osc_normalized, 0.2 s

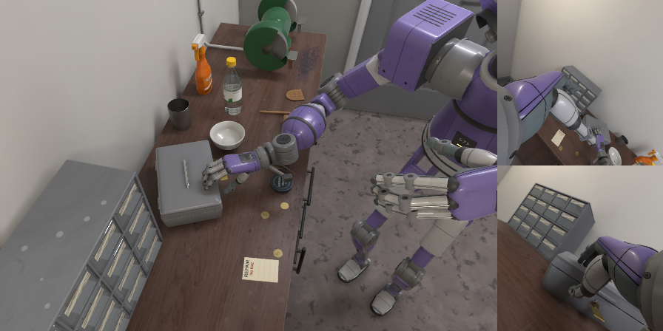R 554 -377 69, 66 -23 -71, 67 -23 70, 55, tips 15 12 124, 21 82 125, 4 82 125, -12 82 122. L 490 29 499, -5 -90 -44, -100 4 2, 96, tips 15 12 123, 21 -106 124, 4 -106 125, -13 -107 122. Camera 850 127 858, -40 -50 -77, -78 63 0

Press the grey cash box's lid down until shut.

[0.001, 0.000, 0.003, 0.000, 0.000, 0.000, -0.09, 0.000, 0.000, 0.000, 0.006, -0.007, 0.000, 0.000, 0.000, 0.000, 0.000, 0.000, 0.000, 0.000, 0.000, 0.000, 0.000, 0.000, 0.000, -1.00, 0.000, 0.000, 0.000, 0.000, 0.000, 0.000, 0.000, 0.000, 0.000, 0.000, 0.000, 0.000]
